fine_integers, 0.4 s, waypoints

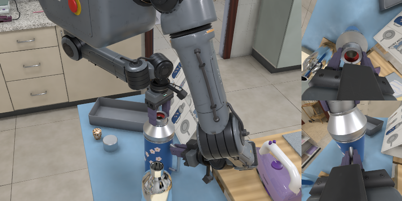R 202 -109 168, -8 90 -42, 100 9 0, 13. L 194 -26 273, 0 0 -100, 100 8 0, 57. Base. Camera -444 -719 1030, 53 61 -59, 75 -66 -1
20175,-10874,16826,-14393,-15745,-9157,1279,19416,-2626,27300,-21282,-23101,37,5697,0,0,0

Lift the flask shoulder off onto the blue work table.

20175,-10851,16825,-14402,-15720,-9160,0,19573,-1659,34327,-24473,-19778,-24,4296,-1,-6,1
